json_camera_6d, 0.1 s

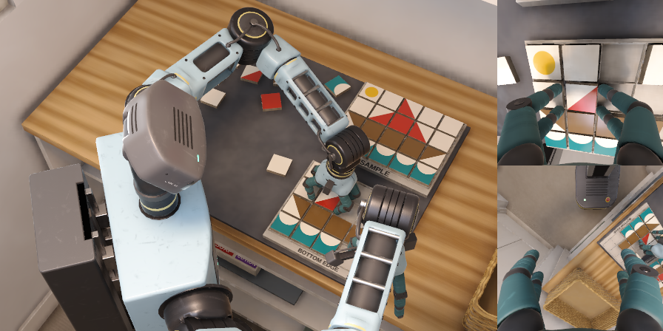R 212 189 1277, 4 55 83, -24 -80 54, 112, tips 19 -66 131, 19 66 131, -19 66 131, -19 -66 131. L 179 70 1707, -8 49 87, 85 49 -20, 49, tips 18 33 130, 19 -33 131, -19 -32 131, -19 33 131. Base. Camera 1509, -4 -55 -83
{"right": {"position": [0.212, 0.189, 1.277], "rotation": [-0.970, 0.221, -0.106, -0.242, -0.803, 0.544], "gripper": 0.112, "thumb": [0.019, -0.066, 0.131], "index": [0.019, 0.066, 0.131], "middle": [-0.019, 0.066, 0.131], "ring": [-0.019, -0.066, 0.131]}, "left": {"position": [0.179, 0.070, 1.707], "rotation": [0.528, -0.720, 0.450, 0.846, 0.495, -0.200], "gripper": 0.049, "thumb": [0.018, 0.033, 0.130], "index": [0.019, -0.033, 0.131], "middle": [-0.019, -0.032, 0.131], "ring": [-0.019, 0.033, 0.131]}, "base": [0.000, 0.000, 0.000]}

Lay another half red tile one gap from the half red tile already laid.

{"right": {"position": [0.212, 0.189, 1.277], "rotation": [-0.970, 0.221, -0.105, -0.242, -0.803, 0.544], "gripper": 0.112, "thumb": [0.019, -0.066, 0.131], "index": [0.019, 0.066, 0.131], "middle": [-0.019, 0.066, 0.131], "ring": [-0.019, -0.066, 0.131]}, "left": {"position": [0.178, 0.065, 1.703], "rotation": [0.524, -0.721, 0.453, 0.849, 0.483, -0.213], "gripper": 0.053, "thumb": [0.018, 0.035, 0.130], "index": [0.019, -0.034, 0.131], "middle": [-0.019, -0.035, 0.131], "ring": [-0.019, 0.035, 0.131]}, "base": [0.000, 0.000, 0.000]}
